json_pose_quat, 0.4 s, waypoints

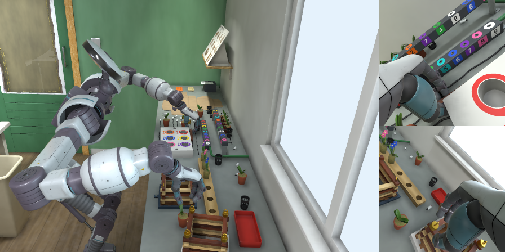R 564 -615 218, 0 0 -100, 90 43 0, 36, tips 21 30 153, 34 86 155, 9 86 155. L 635 386 21, 0 0 -100, -100 9 0, 14, tips 21 -39 154, 34 -74 155, 9 -72 155. Base. Camera 507 -1596 976, 5 91 -42, 100 -4 3
{"right": {"position": [0.564, -0.615, 0.218], "rotation": [0.002, 0.533, 0.846, 0.001], "gripper": 0.036, "thumb": [0.021, 0.030, 0.153], "index": [0.034, 0.086, 0.155], "middle": [0.009, 0.086, 0.155]}, "left": {"position": [0.635, 0.386, 0.021], "rotation": [0.001, -0.675, 0.738, 0.002], "gripper": 0.014, "thumb": [0.021, -0.039, 0.154], "index": [0.034, -0.074, 0.155], "middle": [0.009, -0.072, 0.155]}, "base": [0.000, 0.000, 0.000]}

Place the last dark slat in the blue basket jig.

{"right": {"rotation": [0.003, 0.532, 0.847, 0.000], "index": [0.034, 0.085, 0.155]}, "left": {"position": [0.635, 0.387, 0.020], "rotation": [0.003, -0.675, 0.738, 0.001], "gripper": 0.000, "thumb": [0.023, -0.062, 0.146], "index": [0.032, -0.061, 0.151], "middle": [0.008, -0.063, 0.150]}}
